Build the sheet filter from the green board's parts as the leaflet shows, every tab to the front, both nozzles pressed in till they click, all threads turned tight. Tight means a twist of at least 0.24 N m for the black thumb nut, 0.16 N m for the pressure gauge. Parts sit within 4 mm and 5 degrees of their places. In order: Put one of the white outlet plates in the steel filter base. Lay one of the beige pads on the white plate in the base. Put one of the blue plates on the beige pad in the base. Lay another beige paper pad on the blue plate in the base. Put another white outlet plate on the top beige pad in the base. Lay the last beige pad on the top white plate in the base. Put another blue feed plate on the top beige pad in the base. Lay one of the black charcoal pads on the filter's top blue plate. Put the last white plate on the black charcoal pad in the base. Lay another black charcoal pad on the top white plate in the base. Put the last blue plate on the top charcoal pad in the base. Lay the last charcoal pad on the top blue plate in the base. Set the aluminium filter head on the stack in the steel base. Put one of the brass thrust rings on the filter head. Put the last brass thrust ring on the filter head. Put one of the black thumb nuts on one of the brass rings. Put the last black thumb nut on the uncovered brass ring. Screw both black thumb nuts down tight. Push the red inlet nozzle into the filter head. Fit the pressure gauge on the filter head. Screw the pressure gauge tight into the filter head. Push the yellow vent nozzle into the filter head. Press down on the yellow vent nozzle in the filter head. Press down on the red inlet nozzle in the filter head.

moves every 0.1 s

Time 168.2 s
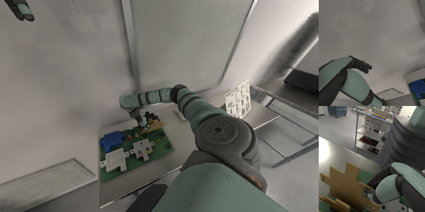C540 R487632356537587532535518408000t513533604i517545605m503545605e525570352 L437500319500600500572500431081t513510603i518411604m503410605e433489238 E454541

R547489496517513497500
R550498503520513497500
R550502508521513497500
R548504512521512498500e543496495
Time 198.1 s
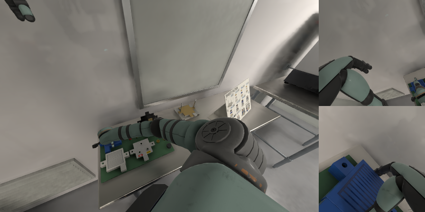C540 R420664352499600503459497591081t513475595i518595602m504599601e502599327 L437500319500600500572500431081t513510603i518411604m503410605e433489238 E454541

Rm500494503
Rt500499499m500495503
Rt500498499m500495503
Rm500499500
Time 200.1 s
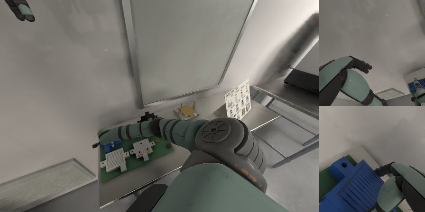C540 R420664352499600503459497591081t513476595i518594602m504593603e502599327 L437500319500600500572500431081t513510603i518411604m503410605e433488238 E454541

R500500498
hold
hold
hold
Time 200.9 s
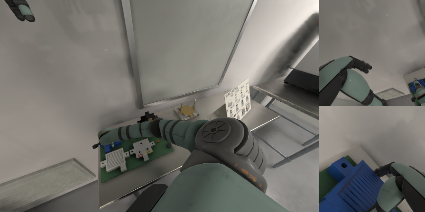C540 R420664353498600505460494591081t513473593i518592603m504591603e502599327 L437500319500600500572500431081t513510603i518411604m503410605e432489238 E454541

R500499498t501503502i499493502
hold
R500497498
R501495497
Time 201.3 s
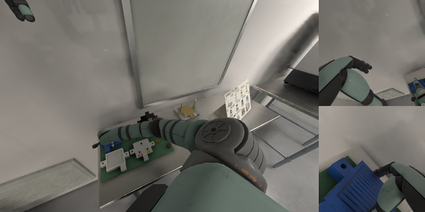C540 R419663353498600505459494591081t512475595i517591603m504591603e502599327 L437500319500600500572500431081t513510603i518411604m503410605e433489239 E454541

R501493498
R501493498
R501495498t502501500
R501497497
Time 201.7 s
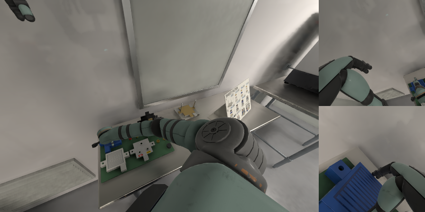C540 R420661353498600505460494591081t512476595i517588605m504591603e503599327 L437500319500600500572500431081t513510603i518411604m503410605e433489238 E454541

Rt501501500i500497501
hold
Rt501501501
Rt502499500i501503499m500504498
Rt501496497i501512494m500511494
Rt501494496i500518489m500513492
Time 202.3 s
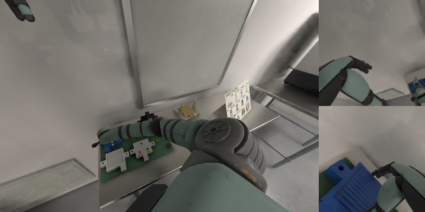C540 R420661353498600505459494591081t513476596i518590604m504595601e503599328 L437500319500600500572500431081t513510603i518411604m503410605e433489238 E454541

R500498498i500516489m500512492
Ri500512491
Rt500499499i500507494
Ri500502497
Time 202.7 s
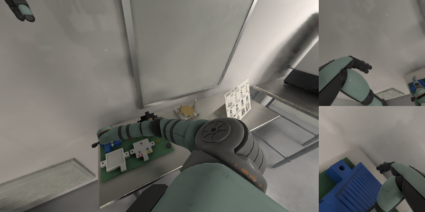C540 R420661353498600505459494591081t513472592i518607593m503607594e503599328 L437500319500600500572500431081t513510603i518411604m503410605e433489239 E454541

Ri500500499
R501500498
R502501497
R502503496499500500500
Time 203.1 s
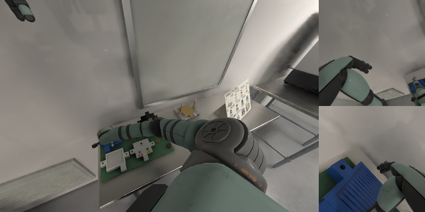C540 R420662352498600505459494591081t513472592i518607592m503607593e503599328 L437500319500600500572500431081t513510603i518411604m503410605e433489239 E454541

R502504496
R502503497
R502501497499500499500
R501500498
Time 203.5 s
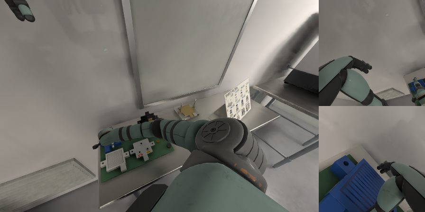C540 R420664351498600504459496591081t513472592i518607592m503607593e503600327 L437500319500600500572500431081t513510603i518411604m503410605e433489239 E454541

R500499499500500500500
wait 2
Rt500503502i500498502m500498502
Rt500505504i500496504m500496504
Ri500495504m500496504
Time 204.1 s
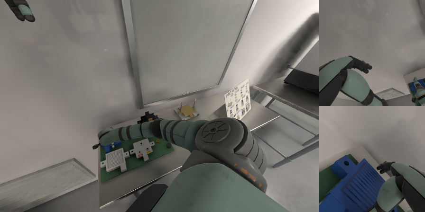C540 R420664351498600503459496591081t513474594i518605594m503606595e503600327 L437500319500600500572500431081t513510603i518411604m503410605e433489239 E454541

Ri500494504m500495504
Ri500493505m500494504
Rt500501501i500494504m500494504
Rt500502501i500494503m500494503
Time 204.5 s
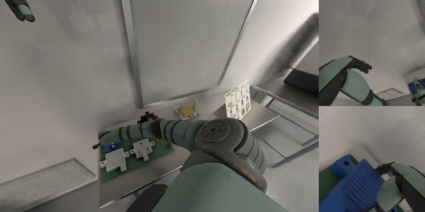C540 R420664351498600503459496591081t513477596i517599599m504599600e503600327 L437500319500600500572500431081t513510603i518411604m503410605e433489239 E454541

Rt500503502i500498501m500494503
Rt500504502m500497502
Rt500504502m500500499
Rt500505502i500494502m500497500
Rt500514505i500486505m500491502
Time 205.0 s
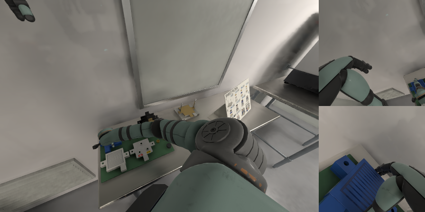C540 R420664351498600504459496591081t513482599i518597600m504597601e503600327 L437500319500600500572500431081t513510603i518411604m503410605e433489239 E454541

Rt501526506i500478506m500486503
Rt501530506i499476506m500485503
Rt501530506i499476506
Rm500485503
hold
Rm500485502
hold
R501498498
R501494498
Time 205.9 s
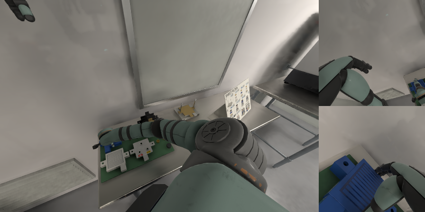C540 R420664352498600504459496591081t513484600i518596601m504595603e503600327 L437500319500600500572500431081t513510603i518411604m503410605e433489239 E454541

R501486498
R503469499499500499500
R507455501498499498500e510488517
R515451507496497496500e514484522
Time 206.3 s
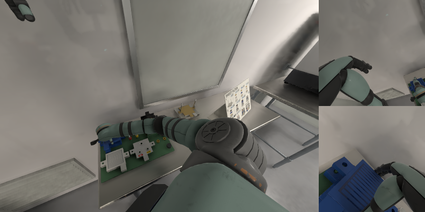C540 R422652352499600502459498591081t514483600i517595601m503595603e507598331 L437500319500600500572500431081t513510603i518411604m503410605e433489238 E454541

R523452512494496493500e518482523
R530457516492495492500
R535463519490494492500
R539468521489493492500
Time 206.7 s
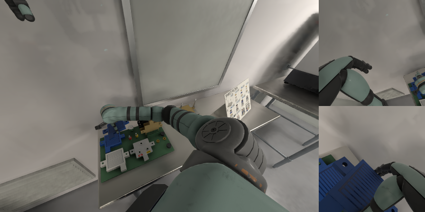C540 R435634358510599491452512587081t514483600i517595601m503595603e517590341 L437500319500600500572500431081t513510603i518411604m503410605e433489239 E454541

R541471522488493493500t498529505
R543475522488494494500
R545478523488495495500
R546482523489496497500
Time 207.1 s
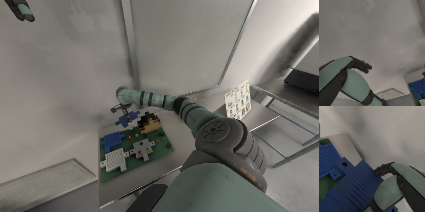C540 R454624368520595475446531578081t513483600i517595601m503595603e531583348 L437500319500600500572500431081t513510603i518411604m503410605e432489238 E454541

R547484524490496499500
R548486524491497500500
R548487524492498502500
R548489524493499503500t498528505i500476505m501485502
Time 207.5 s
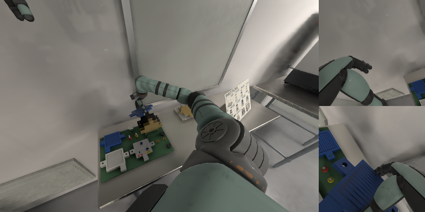C540 R474619378520591464442541571081t513484600i517595601m503595602e547577350 L437500319500600500572500431081t513510603i518411604m503410605e432489238 E454541

R549491523495500504500
R549492522497500505500
R549493522498501505500
R549495522500502505500e529496490
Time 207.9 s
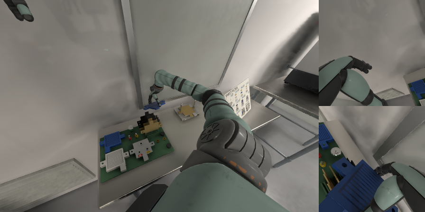C540 R495616389513590459439540568081t512483600i518595601m504595603e563573347 L437500319500600500572500431081t513510603i518411604m503410605e432489238 E454541

R549497522502503506500e528499488
R549498522504504505500e526500487
R549499521506505505500e525498487
R549500521508506504500e525498485
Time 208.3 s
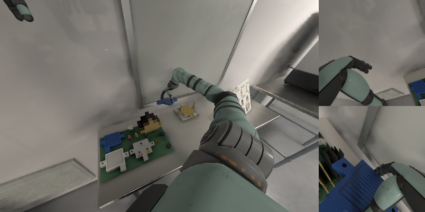C540 R517616400502593463440531574081t512483600i518595601m504595603e575572341 L437500319500600500572500431081t513510603i518411604m503410605e431489238 E454541

R549501521510506503500e522501485
R548503520511506502500t500527505m500484502
R548505519512507501500
R547508519513508500500
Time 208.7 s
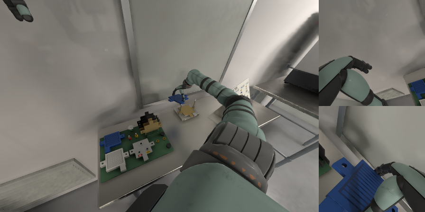C540 R535618409496597477445517582081t512483600i518595601m504595603e584573335 L437500319500600500572500431081t513510603i518411604m503410605e431489238 E454541

R546512519514509499500
R543518518514509498500
R539522516513508496500
R525521510509505497500
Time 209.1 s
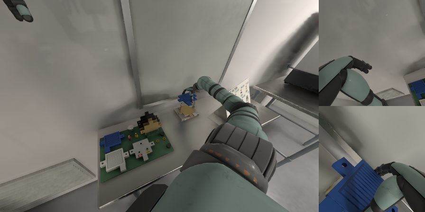C540 R557626420496600499458499591081t513483600i518595601m504595603e588579329 L436500319500600500572500431081t513510603i518411604m503410605e431489238 E454541

R510516503505503498500
R502508500
Rt501526505i498476505
hold
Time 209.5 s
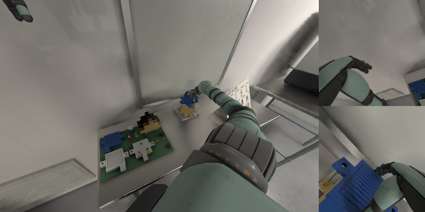C540 R561631422498600504460496592081t513483600i518595601m504595603e587581328 L436500319500600500572500431081t513510603i518411604m503410605e431489238 E454541

hold
hold
hold
hold
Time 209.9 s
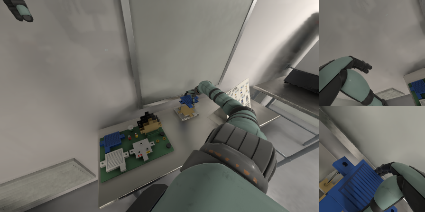C540 R560631422498600504460496592081t514483600i517595601m503594603e587581328 L436500319500600500572500431081t513510603i518411604m503410605e431489238 E454541

R499497498t498526505i500476505
hold
hold
hold
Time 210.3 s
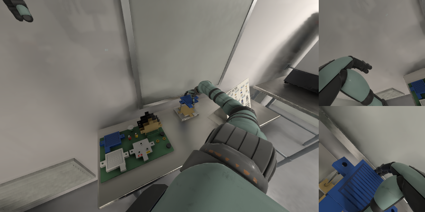C540 R560631422498600504460496592081t514483600i518595601m504594603e587581328 L436500319500600500572500431081t513510603i518411604m503410605e431489238 E454541

R500498499500500502500
R501499500499499503500
R501499500498499503500t497525505m501484503
R500499500499499502500
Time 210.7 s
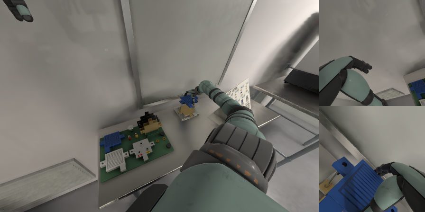C540 R560631422494600502459496591081t513483600i518595601m504594603e586582329 L436500319500600500572500431081t513510603i518411604m503410605e431489238 E454541

hold
hold
hold
R500499498499500501500
R500500499
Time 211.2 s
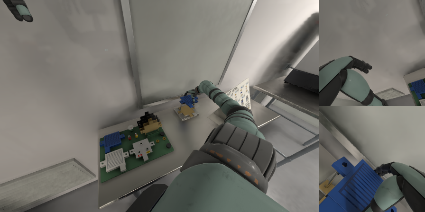C540 R561632422494600501459496591081t512483600i518594601m504594603e585582329 L436500319500600500572500431081t513510603i518411604m503410605e431489238 E454541

R499502499
R500503498t500525505m500484502
R500502498
R500502498
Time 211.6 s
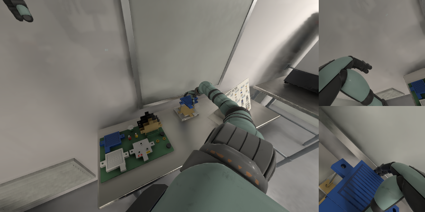C540 R560634423493600501459497591081t512483600i518594601m504594603e584583330 L436500319500600500572500431081t513510603i518411604m503410605e431489238 E454541

R500501498
R500500498
Rt501525505i498476505
hold
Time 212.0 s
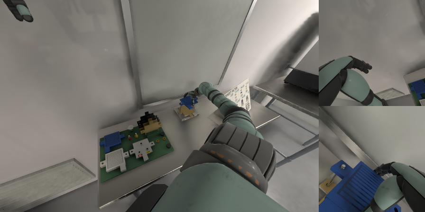C540 R560635423493600501459497591081t513483600i518594601m504594603e584584330 L436500319500600500572500431081t513510603i518411604m503410605e431489238 E454541

R500498498
hold
hold
R499500498501500499500
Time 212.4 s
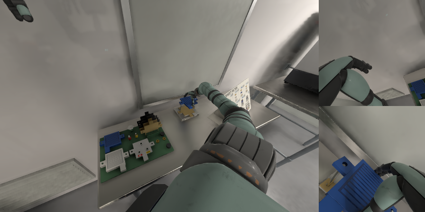C540 R560635422493600501459497591081t514483600i517595601m504594603e584584330 L436500319500600500572500431081t513510603i518411604m503410605e431489238 E454541

R499504498502501498500
R499510498
R500516498
R500519499t498524505
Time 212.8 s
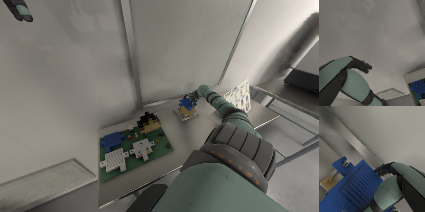C540 R560640423495600502459496591081t514483600i517595601m504594603e582587329 L436500319500600500572500431081t513510603i518411604m503410605e431489238 E454541

R499519499
R499519498
R500519498
R500518498
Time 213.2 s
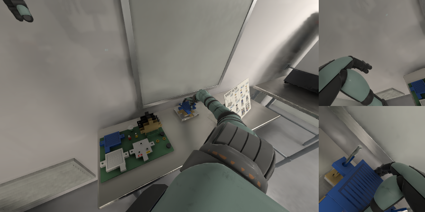C540 R560650423495600502459496591081t513483600i517594601m504594603e578591330 L436500319500600500572500431081t513510603i518411604m503410605e431489238 E454541

R499518498
R500515498
R500511498
R499506498
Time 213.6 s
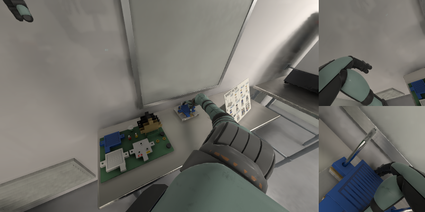C540 R560658423495600502460496591081t513482600i517594601m504594603e573594331 L436500319500600500572500431081t513510603i518411604m503410605e431489238 E454541

R500503498t499518505i500482505m500488502
R500500498t499506502i500494502m500496501
Rt500500499i500501500m500501500
Rt500499499i500501499m500501499
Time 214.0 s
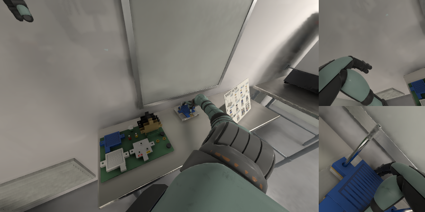C540 R561659423495600502460496591081t513481599i517596601m503595603e572594332 L436500319500600500572500431081t513510603i518411604m503410605e431489239 E454541

Rt500498499i500501499m500502499
Rt499498499i500502498m500502498
R500499498t500496497i500506496m500507495
Rt500492494i500510493m500509493
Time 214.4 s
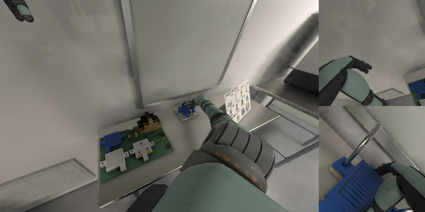C540 R560659423495600502460496591081t513479598i518599598m503598601e572594332 L436500319500600500572500431081t513510603i518411604m503410605e431489238 E454541

Rt499493493i500507495
Rt498495494i500503498
Rt500500499
Rt501501502
Rt501502503
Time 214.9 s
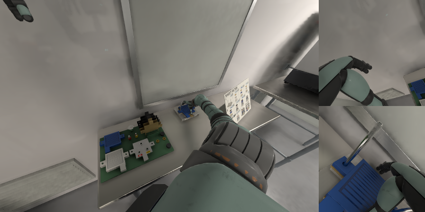C540 R560659423495600502460496591081t513473593i518605594m503606595e572595332 L436500319500600500572500431081t513510603i518411604m503410605e431489238 E454541

hold
hold
R500492498
R500485498
R501474498
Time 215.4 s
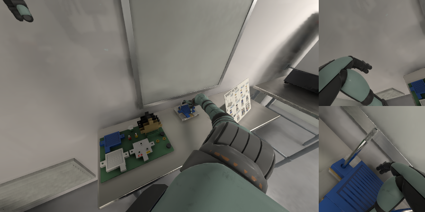C540 R560657423495600502460496591081t513473594i518605594m503606595e574594331 L436500319500600500572500431081t513510603i518411604m503410605e431489238 E454541

R500465498t500502501i500496502m500497502
R500461498t500507505i500491506m500491506
R500460498t500511507i500488508m500488508
R500460498500499500500t500510506i500489507m500488507
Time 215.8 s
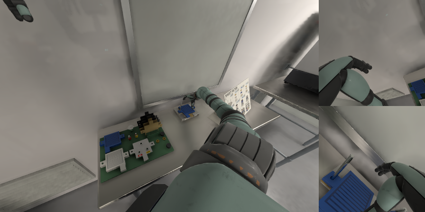C540 R560641423495600503460496591081t513479598i518598599m503598600e582587329 L436500319500600500572500431081t513510603i518411604m503410605e431489238 E454541

R498461497500497500500t500507504i500488506m500488505
R488464491498488499500t500505503i500488504m500488503
R478469484496478497500t500504502i500489502m500489501
R472477480496472496500t500508503i500491501m500488500
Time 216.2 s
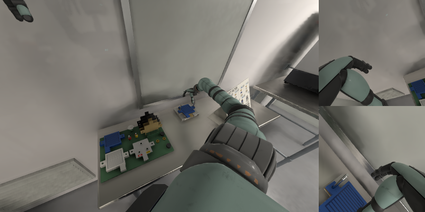C540 R555626419498600499444500583081t513487602i518583605m503584605e586580330 L436500319500600500572500431081t513510603i518411604m503410605e431489238 E454541

R469485479495470496500t500512502i500489500m500488500
R468490478495469496500t500511502i500488500m500488500
R468492478495469496500t500509500i500489500m500488500
R468494478494469496500t500510500i500489500m500488500
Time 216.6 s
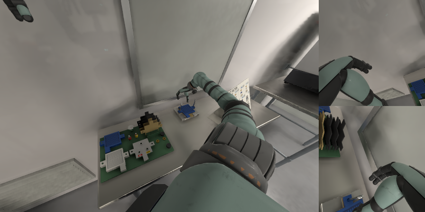C540 R542622410507600494414509550058t513499605i517570605m503569605e582578334 L436500319500600500572500431081t513510603i518411604m503410605e431489238 E454541

R468495478494468496500t500511500i500488500m500488500
R468496478495469496500t500512500i500488500m500488500
R468497477495469496500t500511500i500494500m500495500
R468498477494469496500t500511500i500494500m500495500
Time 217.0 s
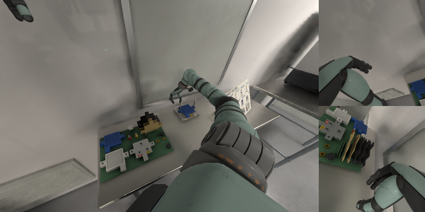C540 R529621401518598492402518504032t513512605i517557606m503556605e574577340 L436500319500600500572500431081t513510603i518411604m503410605e431489238 E454541

R468499478494469496500t500511500
R468499478495469496500t500503500i500498500m500499500
R468500477495469496500t501508498i500493498m500496499
R469501477495470496500t500502500i500499500m500499500
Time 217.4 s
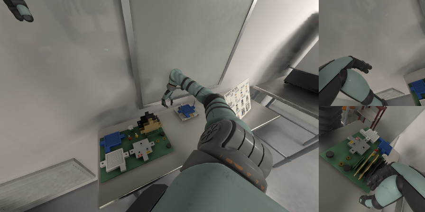C540 R517621393527596494410523463021t513520605i517554606m503554605e562578346 L437500319500600500572500431081t513510603i518411604m503410605e432489238 E454541

R469501477495470496500t500504499i500498499m500499499
R469501477495470496500t501512497i500494498m500497499
R469502477495470495500t500502500i500502500m500501500
R469503477495470495500t500505499i500498500m500499500
